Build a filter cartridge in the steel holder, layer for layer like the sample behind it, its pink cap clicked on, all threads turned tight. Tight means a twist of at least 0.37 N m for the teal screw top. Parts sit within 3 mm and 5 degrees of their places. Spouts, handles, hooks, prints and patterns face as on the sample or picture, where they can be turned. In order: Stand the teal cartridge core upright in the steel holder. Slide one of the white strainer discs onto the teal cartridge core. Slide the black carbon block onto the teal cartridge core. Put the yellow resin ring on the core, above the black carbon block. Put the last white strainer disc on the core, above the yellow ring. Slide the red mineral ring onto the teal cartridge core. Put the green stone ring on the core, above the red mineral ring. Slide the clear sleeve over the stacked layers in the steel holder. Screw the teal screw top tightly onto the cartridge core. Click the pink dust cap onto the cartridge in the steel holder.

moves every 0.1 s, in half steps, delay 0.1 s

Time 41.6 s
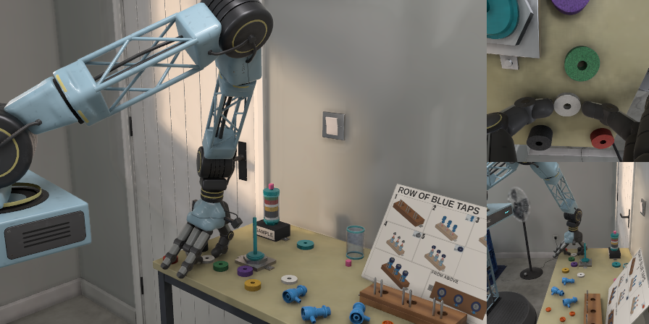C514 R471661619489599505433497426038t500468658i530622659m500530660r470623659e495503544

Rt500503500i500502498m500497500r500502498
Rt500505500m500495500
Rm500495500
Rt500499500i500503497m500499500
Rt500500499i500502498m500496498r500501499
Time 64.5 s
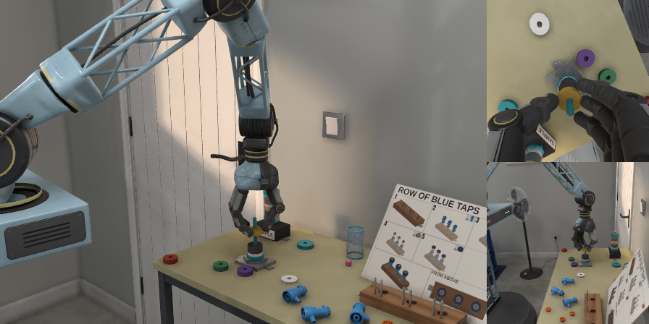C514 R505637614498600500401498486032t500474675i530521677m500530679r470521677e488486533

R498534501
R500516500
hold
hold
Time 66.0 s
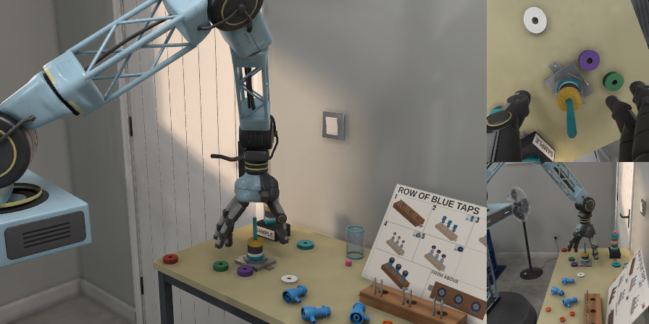C514 R504643614498600500401498486134t500420681i530608670m500578682r470607670e490490536

Rt500493497i500512491r500512491
Rt500498498m500500499
R500500498t500504499m500495500
R503502497t500508500m500492500
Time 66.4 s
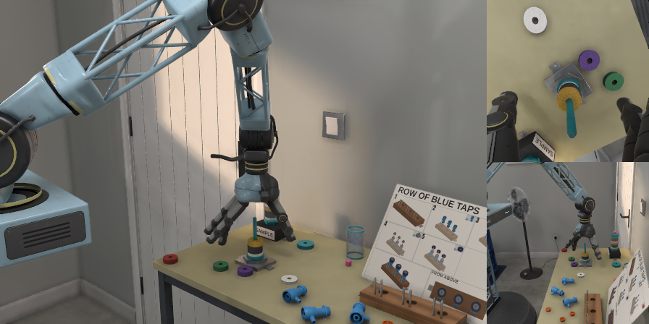C514 R505643614498600500401498486152t500408676i530623659m500590678r470624658e490490536

R503502495t500509499m500490500
R506502493500498500500t500510499m500490499
R507500489t500509499m500490499
R508500485502498500500t500508500m500490500
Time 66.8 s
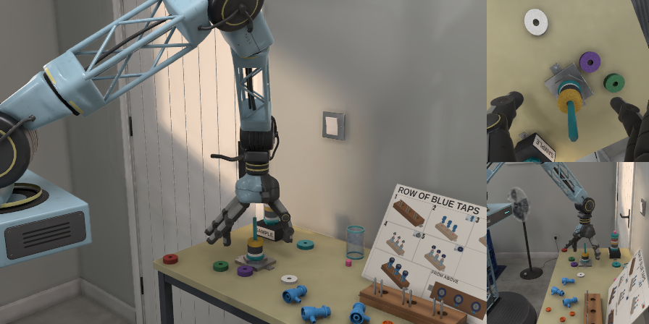C514 R505643613498600500401498486136t500419676i530623658m500578678r470623658e490490535

R510502484502498500500t500507500m500490500
R510502484502498500500t500507500m500489500
R512504482502498500500t500507500m500488500
R513504479502496500500t500507499m500488500
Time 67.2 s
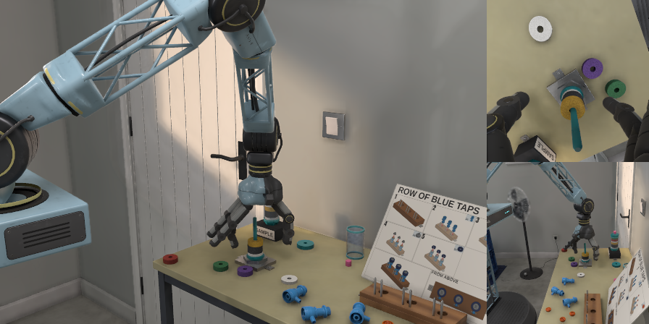C514 R507644610498600501401498484114t500428676i530623658m500565678r470623658e491490532

R516504475502496500500t500508499m500489500
R518504476504496501500t500508500m500489500
R519504474504496501500t500509500m500489495
R519506472504494501500t500509500m500488489
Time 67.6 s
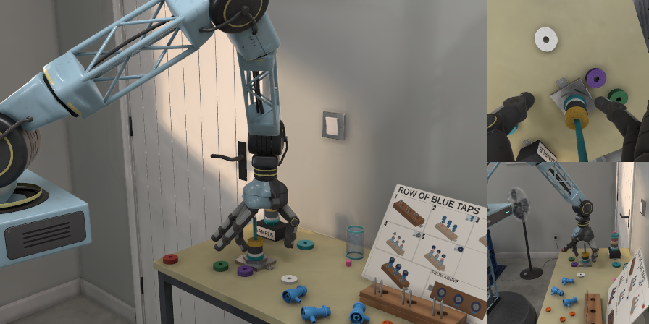C514 R510644606498600503402498481092t500436676i530623658m500551678r470623658e493491527

R520506470504494501500t500510500m500489485
R520508470503494503500t500510500m500490487
R520508468503494503500t500509498m500496493
R520508470504494501500t500510493m500496497
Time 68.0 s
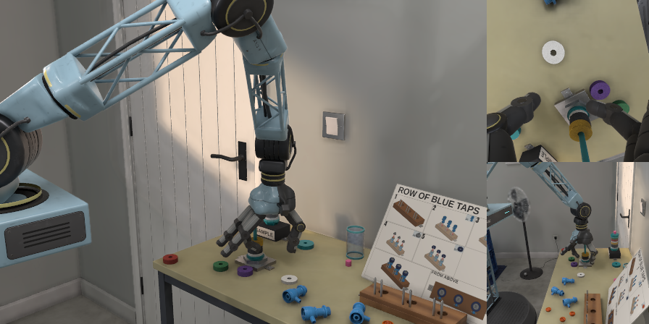C514 R514646600497600505403498477066t500446676i530624658m500535663r470623658e495493520

R520508470504496501500t500511488m500496499e511516462
R519508472504496501500t500511484e511516464
R519508472504496501500t500510488e509516463
R519508474502494500500t500506497i500501499m500497499r500501499
